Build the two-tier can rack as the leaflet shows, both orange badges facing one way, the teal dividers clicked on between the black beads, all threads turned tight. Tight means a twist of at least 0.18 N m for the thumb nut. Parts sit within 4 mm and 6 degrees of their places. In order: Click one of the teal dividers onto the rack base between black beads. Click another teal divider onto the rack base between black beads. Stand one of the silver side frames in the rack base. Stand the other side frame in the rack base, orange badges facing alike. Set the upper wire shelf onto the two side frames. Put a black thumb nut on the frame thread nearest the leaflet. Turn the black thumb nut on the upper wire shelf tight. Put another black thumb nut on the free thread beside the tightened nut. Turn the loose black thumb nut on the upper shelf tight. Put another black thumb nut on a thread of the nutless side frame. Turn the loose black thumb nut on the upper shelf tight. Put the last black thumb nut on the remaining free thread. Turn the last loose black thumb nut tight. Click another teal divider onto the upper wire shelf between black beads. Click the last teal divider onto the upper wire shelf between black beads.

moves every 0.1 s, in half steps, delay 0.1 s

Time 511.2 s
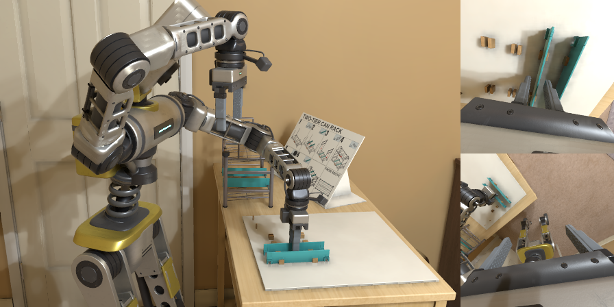C518 R499566519500600500470500405110e450525468 L549676573499600500512500401027e523609639

hold
hold
Le504492499
Le510476500
Le516464496
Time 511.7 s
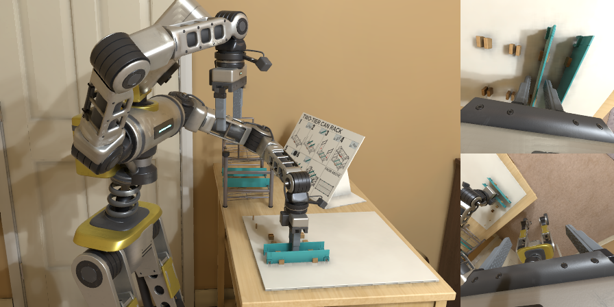C518 R499566519500600500470500405110e450525468 L549677573500600500511500401027e523610639

Le517458496
Le518456491
L500500500e516454492
Le516454488
Le515456484
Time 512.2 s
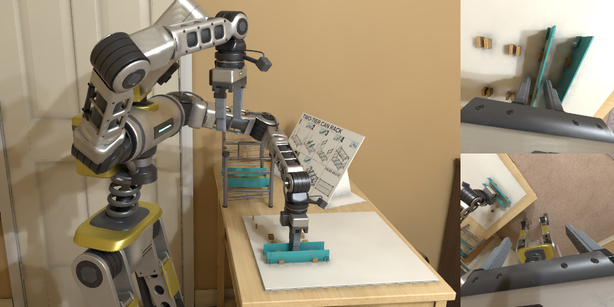C518 R499566519500600500470500405110e450525468 L549677573500600500512500401027e527598637

Le512460483
Le509468485
hold
hold
hold
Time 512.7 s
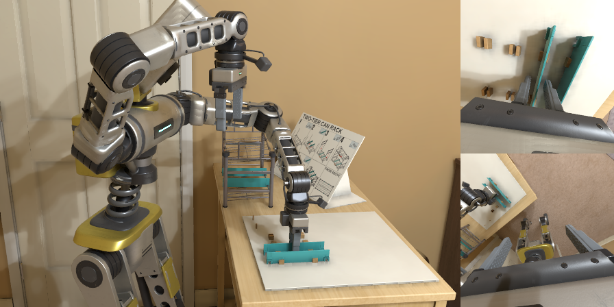C518 R499566519500600500470500405110e450525468 L549677573500600500512500401027e530589634

L500500500500500500473
hold
hold
hold
L500494502
L499474504
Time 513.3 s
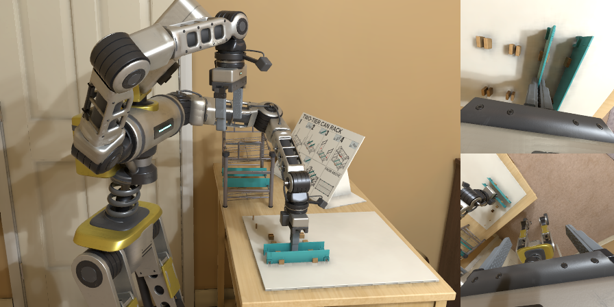C518 R499566519500600500470500405110e450525468 L549677573500600500512500401002e530589634

L499448511
L494422532
L486410559
L480414585
L480424600500502500500
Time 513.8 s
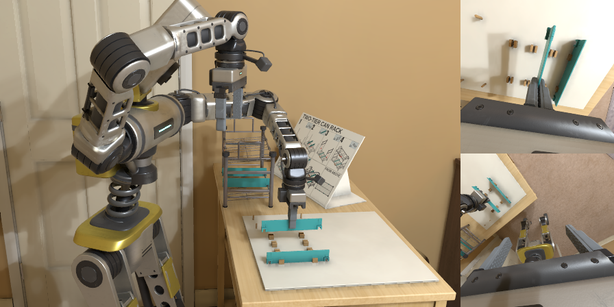C518 R499566519500600500470500405110e450525468 L547659582500600500512500401002e527581645

L477430607502504501500
L476430609
L474430612500502502500
L476430611
L476430609
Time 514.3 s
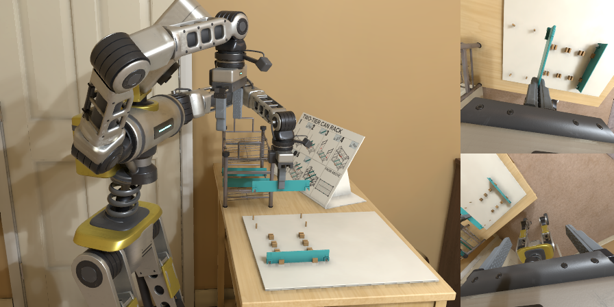C518 R499566519500600500470500405110e450525468 L540639612500600500509500400002e508575672

L478430609
L478430609502502501500
L476430611
L476432611502502500500
L477436613500504500500e436534516
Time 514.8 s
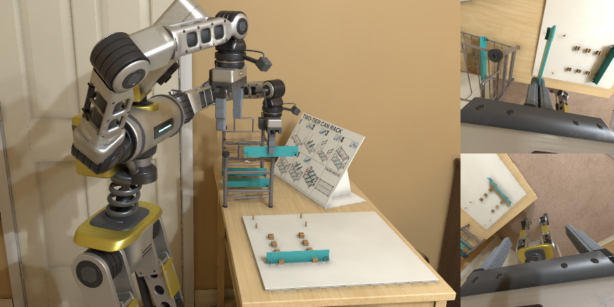C518 R499566519500600500470500405110e450525468 L534620641500600500508500400002e483580687

L474450618e439532513
L473470624500502502500e435516512
L472492629502502501500e428500510
L473510630502502501500e430482507
L475522630e431466505
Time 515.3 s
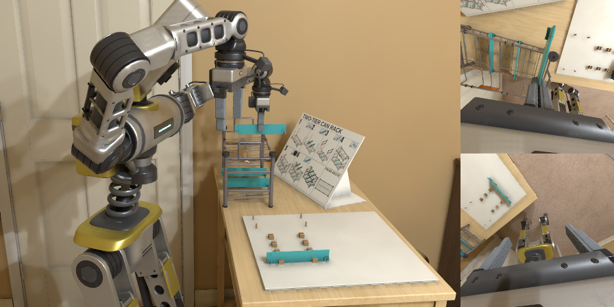C518 R499566519500600500470500405110e450525468 L526611674500600499506499400002e464585691

Re500502500 L475526630e438456501
L474524628502502500500e450450496
L474524626
L476524617502502500500
L480522602502502500500
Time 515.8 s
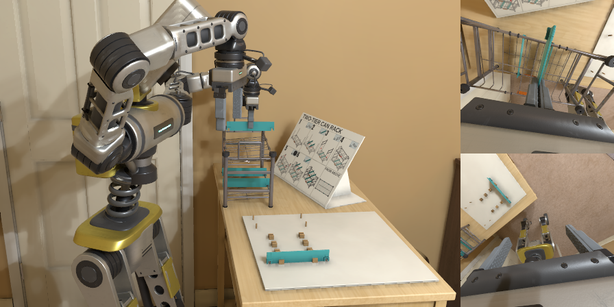C518 R499566519500600500470500405110e450525468 L518618708499600499505499400002e450576691

L486516576
L490512550
L496506524
L500502506
hold
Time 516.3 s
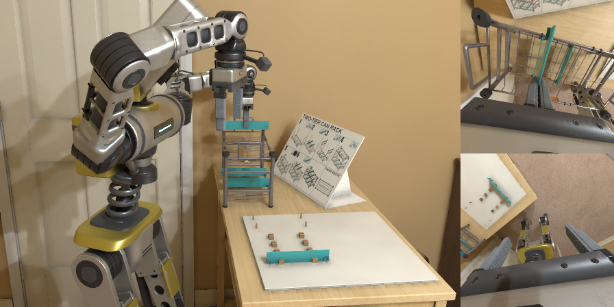C518 R499566519500600500470500405110e450525468 L515621722500600500504500400002e451575691

hold
hold
L500522500
L500544500
L500548500
L500542500e498510500
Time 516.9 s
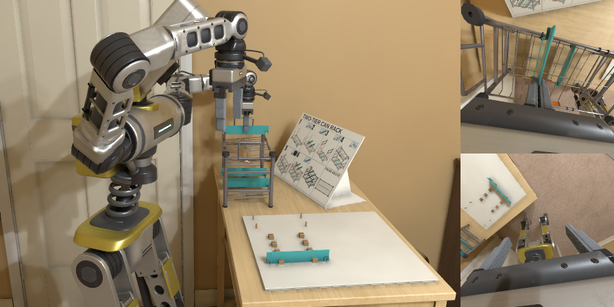C518 R499566519500600500470500405110e450525468 L515627722499600500504500400002e451575691

L500530500e498514500
L502518500e500508500
L500514500
L502512500
L502514500
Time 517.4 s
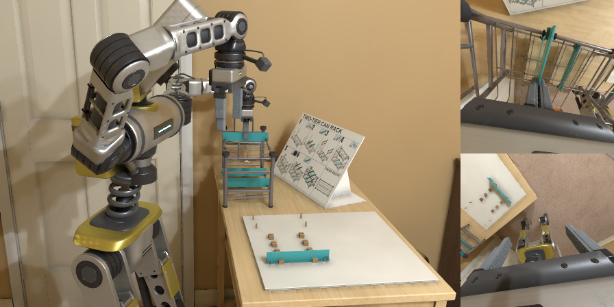C518 R499566519500600500470500405110e450525468 L515633722500600501504501400002e450577691

L502520500
L502524500
L502530500
hold
L502528500
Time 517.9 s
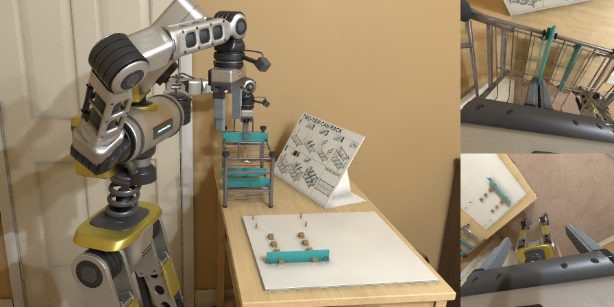C518 R499566518500600500470500405110e450525468 L515633722500600501504501400002e450577691

L502522500
L502516500
L502510500
L502504500
hold
hold
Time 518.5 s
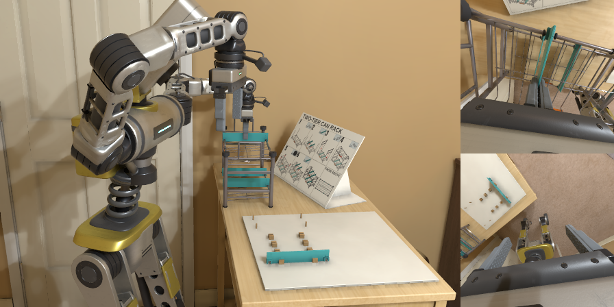C518 R499566519500600500470500405110e450525468 L515633722500600500504500400002e450577691

hold
L500500500500500500500
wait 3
L500500500500500500540
L500500500500500500540
L500500500500500500540
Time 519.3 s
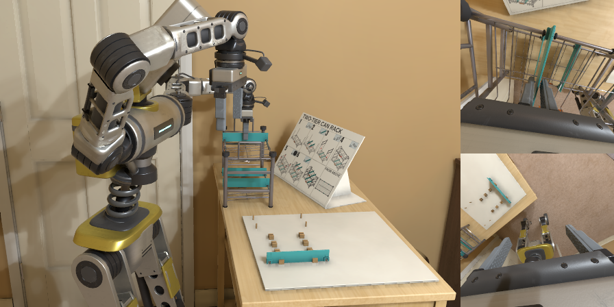C518 R499566519500600500470500405110e450525468 L515633722500600500504500400029e450577691

L500500500500500500513
hold
hold
L500492500
L501472498
L506452484
